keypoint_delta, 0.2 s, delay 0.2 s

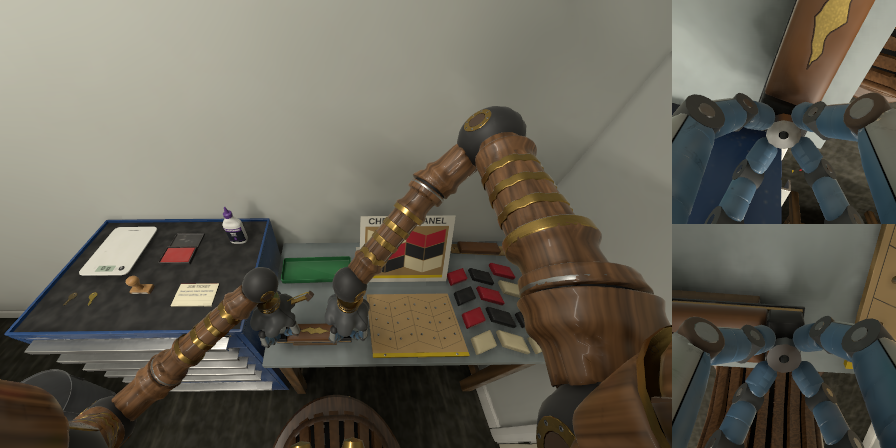R 33 791 280, 0 100 0, 76 0 -64, 28, tips 0 -24 179, 24 0 179, 0 24 179, -24 0 179. L -177 791 277, 0 100 -1, 92 -1 -39, 27, tips 0 23 178, 23 -1 178, -1 -23 179, -23 0 178. Base. Camera 885, 0 73 68, 100 0 0

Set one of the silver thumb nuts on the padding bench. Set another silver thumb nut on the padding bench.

R500499500521501526480501474t500494500i505500500m500505500r494500500 L500499500486500468512501531t500505500i506501500m501495500r495500500 B500500500
